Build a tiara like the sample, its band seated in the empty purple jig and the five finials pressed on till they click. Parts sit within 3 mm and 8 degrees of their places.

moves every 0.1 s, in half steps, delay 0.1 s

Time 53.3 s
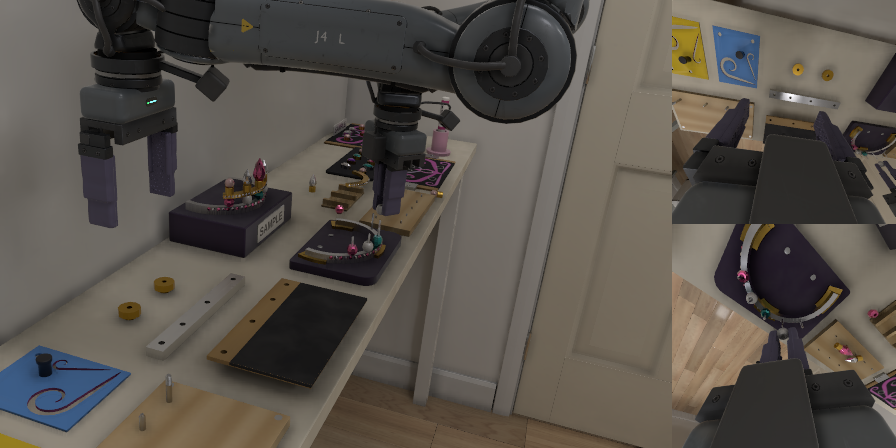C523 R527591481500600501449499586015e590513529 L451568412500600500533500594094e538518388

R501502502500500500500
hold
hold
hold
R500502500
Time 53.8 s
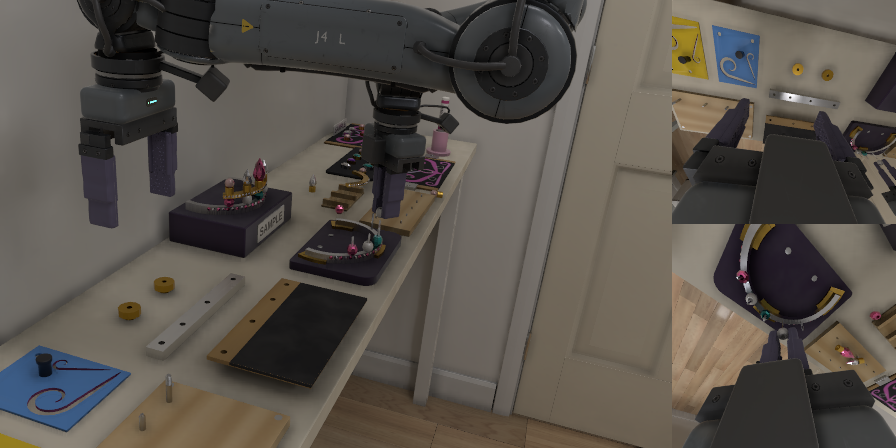C523 R527592481500600500449500586015e589513529 L451568412500600500533500594094e538518388

R500504500
R500506500
R500508500
R500510500
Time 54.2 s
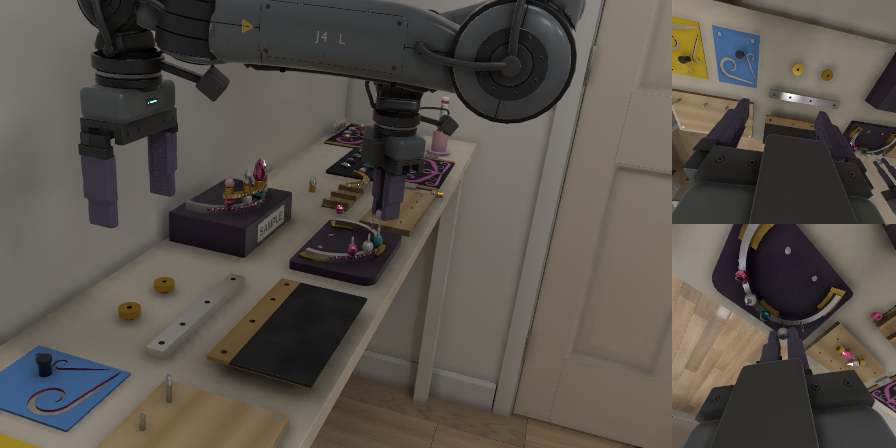C523 R527593481500600500449500586015e589513530 L451568412500600500533500594094e538518388

R500510500
R500510500
R500512500
R500512500
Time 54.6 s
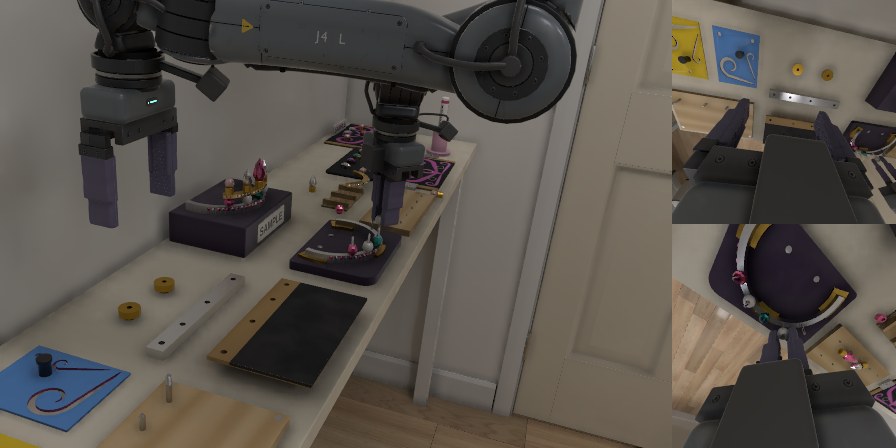C523 R527595481500600500449500586015e588513531 L451568412500600500533500594094e538518388

R500510500
R500510500
R500510500
R500510500
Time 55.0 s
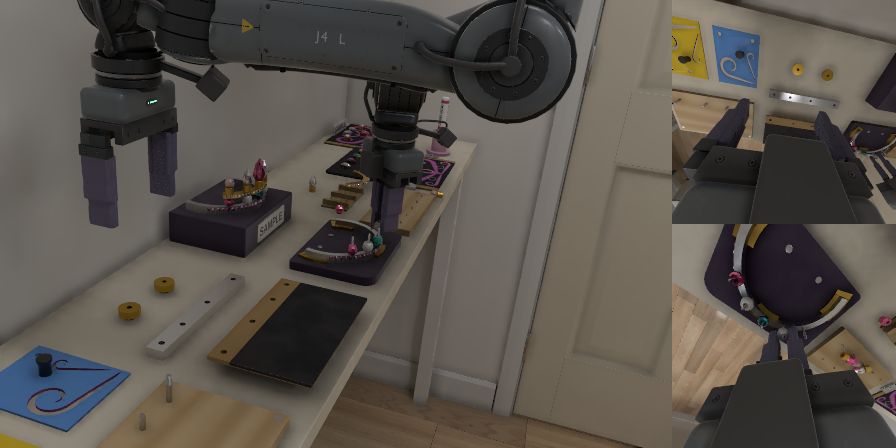C523 R527598481500600500449500586015e587512532 L451568412500600500533500594094e538518388

R500510500
R500508500
R500504500
R500502500
